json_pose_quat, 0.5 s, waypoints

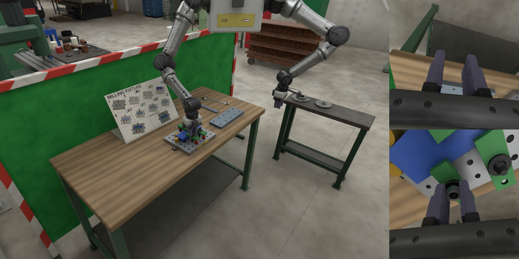R 431 -255 974, 0 0 -100, -40 91 -1, 18. L 249 280 1040, 0 0 -100, 79 -62 0, 28. Base. Camera 1514 -259 1739, -82 1 -57, 2 100 -1
{"right": {"position": [0.431, -0.255, 0.974], "rotation": [0.002, -0.207, 0.978, -0.002], "gripper": 0.018}, "left": {"position": [0.249, 0.280, 1.040], "rotation": [0.002, -0.899, -0.439, 0.001], "gripper": 0.028}, "base": [0.000, 0.000, 0.000]}

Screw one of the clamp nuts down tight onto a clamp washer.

{"right": {"position": [0.430, -0.255, 0.974], "rotation": [0.000, 0.347, 0.938, 0.002], "gripper": 0.000}, "left": {"rotation": [-0.003, -0.899, -0.439, -0.002]}}
